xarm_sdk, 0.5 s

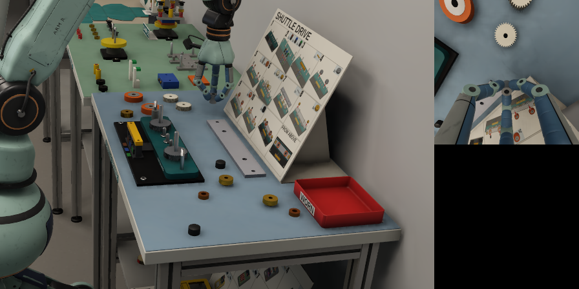R 459 141 61, -1 0 -100, 99 16 -1, 11, tips 0 -13 146, 11 6 146, -13 8 146. Base. Camera -41 -1401 639, 29 87 -40, 95 -29 8
arm.set_servo_cartesian([459.1, 141.3, 61.5, -179.6, -0.3, 99.4])
arm.set_gripper_position(67)
arm.move_thumb(0.0, -12.8, 145.6)
arm.move_index(11.4, 6.1, 145.8)
arm.move_middle(-13.0, 7.7, 145.9)
base.move(0.0, 0.0, 0.0)

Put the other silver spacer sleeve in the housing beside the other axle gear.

arm.set_servo_cartesian([418.4, 56.1, 112.1, -179.4, -0.3, 99.4])
arm.set_gripper_position(0)
arm.move_thumb(0.0, -2.0, 139.8)
arm.move_index(-3.9, -2.0, 136.6)
arm.move_middle(2.3, -1.2, 136.5)
base.move(-0.1, 0.0, 0.0)
